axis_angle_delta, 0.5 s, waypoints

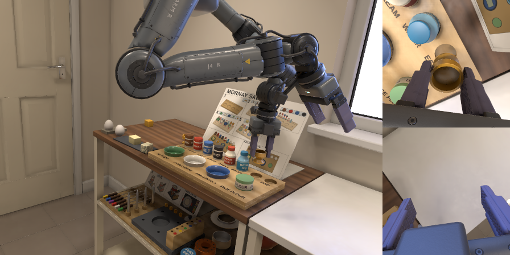R 372 -263 294, 61 -4 -79, 5 -99 9, 94. L 321 -9 110, 0 0 -100, 99 -15 0, 42. Base. Camera -137 -888 453, 22 94 -27, 98 -20 9

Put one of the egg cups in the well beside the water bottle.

right position: 0.0 0.0 0.0; rotation: 0.89 -0.28 0.35 0.1
left position: -0.1 -0.2 -3.7; rotation: -0.68 -0.70 0.22 0.4; gripper: 3.3
base: 0.0 0.0 0.0
